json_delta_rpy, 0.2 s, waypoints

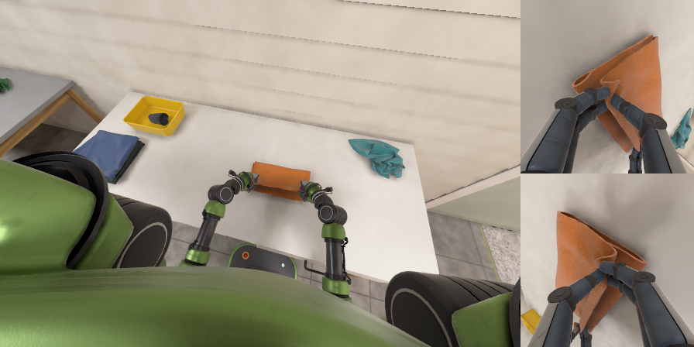R 456 -108 848, 41 24 -88, -76 -45 -47, 0, tips 0 -10 145, 12 -2 144, -12 5 146. L 442 127 847, 41 -24 -88, 76 -44 47, 0, tips 0 12 146, 12 -4 146, -12 -4 147. Base. Camera 94 15 1611, 47 11 -88, 22 -97 0

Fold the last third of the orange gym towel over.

{"right": {"position": {"x": -2.7, "y": 0.0, "z": -2.2}, "rotation": {"roll": -3.5, "pitch": 6.2, "yaw": -0.2}, "grip": 0.20, "thumb": {"thumb_x": 0.0, "thumb_y": -14.1, "thumb_z": 0.4}, "index": {"index_x": 0.0, "index_y": 22.1, "index_z": 2.0}, "middle": {"middle_x": 0.0, "middle_y": 17.7, "middle_z": -0.1}}, "left": {"position": {"x": -2.0, "y": 1.3, "z": -2.0}, "rotation": {"roll": 3.7, "pitch": 6.5, "yaw": 0.2}, "grip": 0.21, "thumb": {"thumb_x": 0.0, "thumb_y": 12.0, "thumb_z": -0.6}, "index": {"index_x": 0.0, "index_y": -18.7, "index_z": 0.9}, "middle": {"middle_x": 0.0, "middle_y": -18.8, "middle_z": -0.1}}, "base": {"forward": -0.1, "left": 0.2, "turn_left": 0.0}}
